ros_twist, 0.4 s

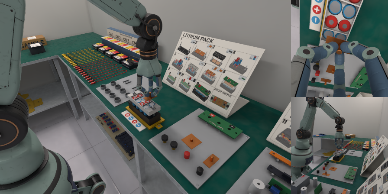R 413 -56 127, 0 -1 -100, 97 -25 0, 6, tips 0 -11 146, 9 5 146, -10 6 146. Base. Camera 73 -491 490, 48 67 -57, 79 -62 -5

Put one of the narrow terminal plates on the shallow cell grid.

twist: {linear: {x: -0.022, y: 0.182, z: -0.015}, angular: {x: 0.00, y: -0.01, z: 0.07}}
gripper: {position: 0.000}
thumb: {thumb_x: 0.000, thumb_y: 0.000, thumb_z: 0.000}
index: {index_x: 0.000, index_y: 0.000, index_z: 0.000}
middle: {middle_x: 0.000, middle_y: 0.000, middle_z: 0.000}
cmd_vel: {linear: {x: 0.000, y: 0.000}, angular: {z: 0.000}}
